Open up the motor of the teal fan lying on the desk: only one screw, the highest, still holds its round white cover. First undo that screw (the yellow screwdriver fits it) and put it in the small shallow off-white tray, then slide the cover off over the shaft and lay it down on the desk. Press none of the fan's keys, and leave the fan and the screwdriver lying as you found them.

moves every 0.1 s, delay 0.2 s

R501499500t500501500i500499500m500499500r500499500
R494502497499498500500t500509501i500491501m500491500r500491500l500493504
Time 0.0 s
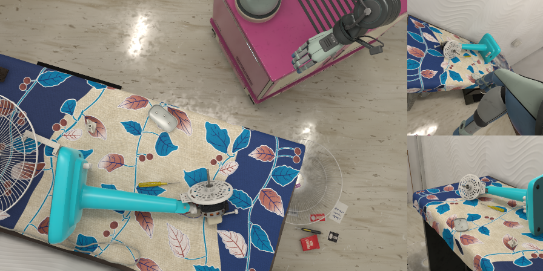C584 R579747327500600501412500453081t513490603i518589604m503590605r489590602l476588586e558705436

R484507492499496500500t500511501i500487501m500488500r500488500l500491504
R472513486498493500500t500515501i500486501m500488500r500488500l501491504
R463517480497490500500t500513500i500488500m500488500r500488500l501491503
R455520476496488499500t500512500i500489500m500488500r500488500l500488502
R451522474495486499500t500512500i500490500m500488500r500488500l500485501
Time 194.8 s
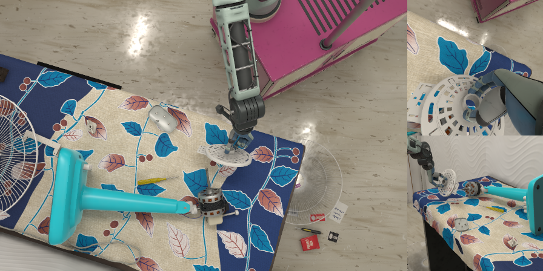C584 R525803268457554427552580529026t511519604i521557605m506559605r491536547l482535543e517718390

R514506487516518485500t506535485
R514506488516518484500
R513506488516518484500
R513506488516518485500
R513506488515518485500
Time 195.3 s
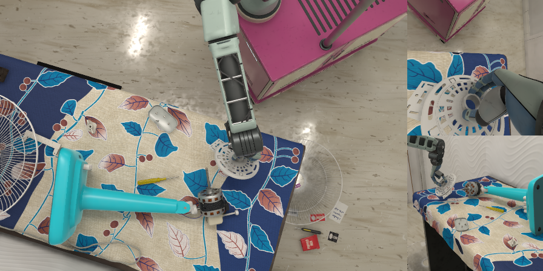C584 R533807263460585465582551528026t512519604i520557605m506558605r491536547l482535543e511730371

R512506488515518485500
R512507488516518485500
R512507488516518485500
R512508489516518484500
R512509489515518484500t506536484i497482493
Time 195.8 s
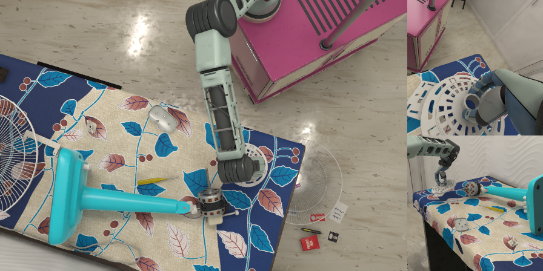C584 R540812257481598504598519507026t512519604i520557605m506558605r491536547l482535543e508745354

R509514491513515487500
R506523495509510491500
R504526498505506495500
R502523500
R501518501t502535485m499483493
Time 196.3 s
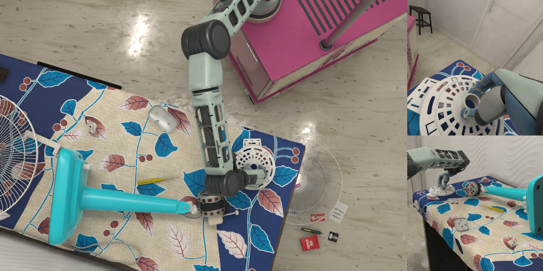C584 R546821253508595529598497483026t516519604i519557605m505557605r491536547l482535543e504759343

R500513501
R500508501
Rt500535485
hold
hold
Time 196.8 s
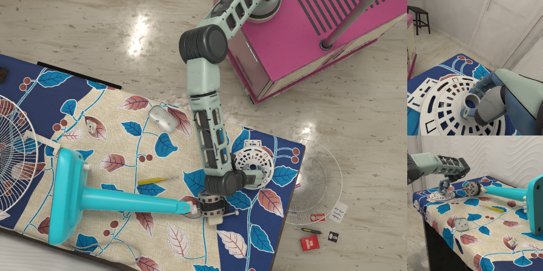C584 R546829253509595530598497482026t516519604i519557605m504557605r491536547l482535543e502763342

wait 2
Rt499531488i499484495m500486494
Rt499514497i499493498m500494498
Rt500499500i500501500m500501500
Rt500498500i499502500m500502500
Rt500497500i500503500m500503500
Rt500497500i500504500m500504500
Rt498490499i500510500m500510500r500500502l500498502
Rt498492500m501512500r500499503l500499502
R501499501t497495500i500506500m501512500r500498506l501498505
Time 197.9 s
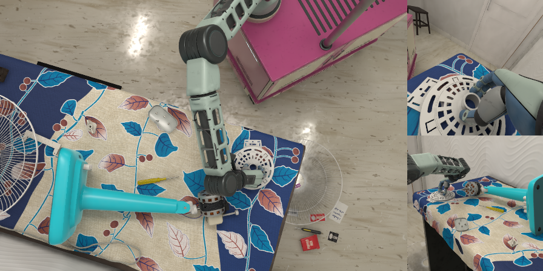C584 R546829253509595530598497482033t516515605i519561605m504560605r491536547l482535543e502763342

Rr500499503l501499503
Rm501500500l501498503
Rm500497500r500500502l500499502
Ri501500500
Rt500501500
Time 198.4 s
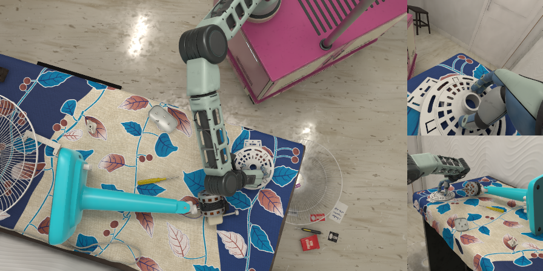C584 R546829253509595530598497482051t513508605i519570605m505574605r492534552l482533547e502763342

Rm500499500r500500502l500500501
R500498501
R500489501l501501501
R501478501r500500501
R501468506
R501461512
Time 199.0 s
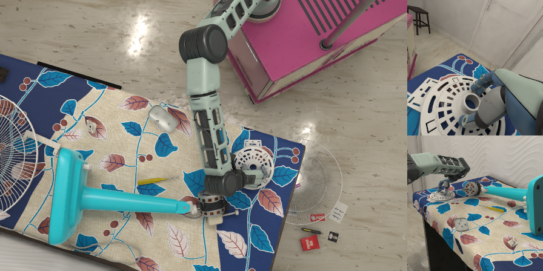C584 R546827253509595530598497482049t513509605i520569605m505570605r492534555l482532550e503762342

R501458517
R502460519
R502468517
R502475513
R501486508
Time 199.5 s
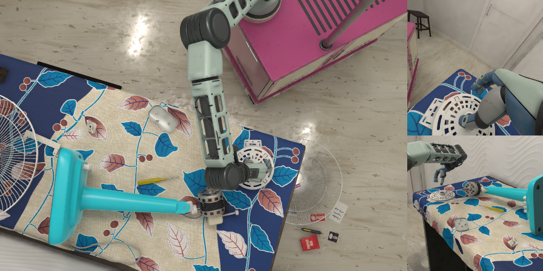C584 R546808259508595529598497482049t513509605i520569605m505570605r492534556l483533550e504751350

hold
hold
hold
hold
hold
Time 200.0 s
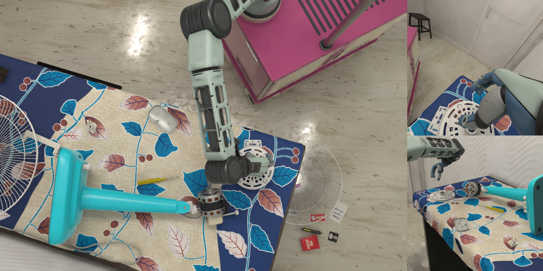C584 R546801263509595530598497482049t513509605i520570605m505570605r492534556l483533550e504747354

hold
hold
hold
hold
hold
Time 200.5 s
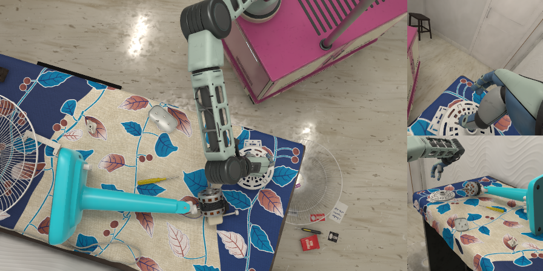C584 R546801263509595530598497482049t513509605i520570605m505570605r492534556l483533550e504747354

hold
hold
hold
hold
hold
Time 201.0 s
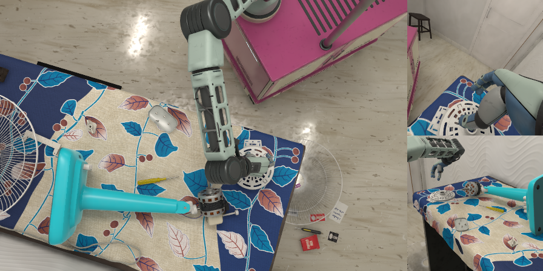C584 R546801263509595530598497482049t513509605i520570605m505570605r492534556l483533550e504747354

done
